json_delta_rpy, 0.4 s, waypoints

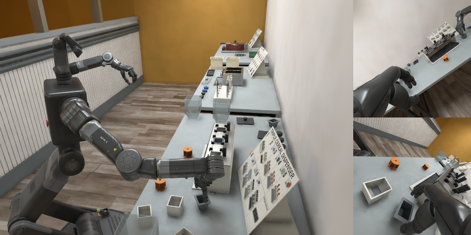R 440 -531 86, 0 1 -100, 22 98 1, 80, tips 15 -1 124, 23 95 125, 7 95 125, -10 40 67, -21 39 60. L 438 397 343, 23 -26 -94, -70 63 -34, 23, tips 15 -27 125, 23 -66 125, 6 -66 125, -10 -41 66, -22 -39 59. Base. Camera -18 -1326 831, 38 84 -40, 90 -43 -4

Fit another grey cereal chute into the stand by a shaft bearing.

{"right": {"position": {"x": 4.1, "y": 2.0, "z": -33.2}, "rotation": {"roll": 0.1, "pitch": 0.0, "yaw": 0.7}, "thumb": {"thumb_x": 0.1, "thumb_y": -0.4, "thumb_z": 0.0}, "index": {"index_x": -0.1, "index_y": -0.7, "index_z": 0.0}, "middle": {"middle_x": -0.1, "middle_y": 0.5, "middle_z": 0.0}, "ring": {"ring_x": 0.2, "ring_y": -0.4, "ring_z": 0.4}, "little": {"little_x": 0.2, "little_y": -0.1, "little_z": 0.1}}, "left": {"position": {"x": 0.1, "y": 0.0, "z": 0.0}, "thumb": {"thumb_x": -0.1, "thumb_y": -0.1, "thumb_z": 0.0}, "index": {"index_x": -0.2, "index_y": -0.3, "index_z": 0.4}, "ring": {"ring_x": 0.3, "ring_y": -0.3, "ring_z": -0.6}, "little": {"little_x": 0.2, "little_y": 0.0, "little_z": 0.1}}, "base": {"forward": 0.0, "left": 0.1, "turn_left": 0.0}}
